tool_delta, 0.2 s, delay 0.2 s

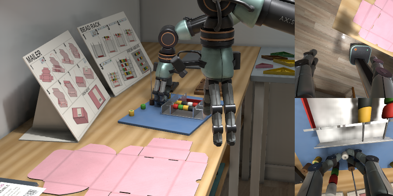R 44 571 1677, -9 99 5, -48 0 -88, 11, tips 0 -14 145, 12 14 147, -12 14 147. L 119 338 856, 0 100 0, -8 0 100, 126, tips 0 75 145, 12 -74 147, -12 -74 147. Base. Camera 599, -1 32 95, 100 2 0

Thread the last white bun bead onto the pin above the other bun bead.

R501500492501500498489t500505499i500496499m500495499 L499500500 B500500500
